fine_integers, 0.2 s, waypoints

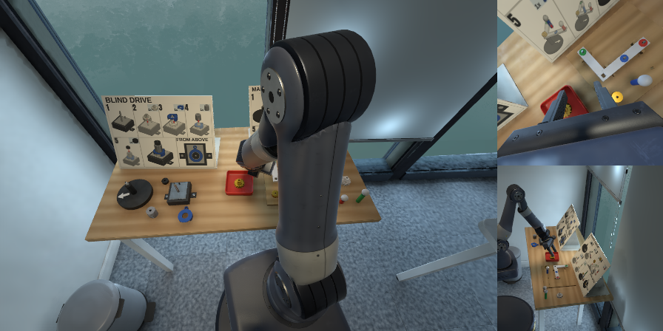R 454 -20 108, 41 -28 -87, -59 -81 -2, 54. Head -14 52. Camera 14 135 719, 60 -15 -79, -24 -97 0
45447,-2030,10849,27641,-9034,7374,5376,-2454,9083

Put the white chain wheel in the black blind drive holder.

44551,-6715,10815,26543,-11045,7099,5376,-2450,9083
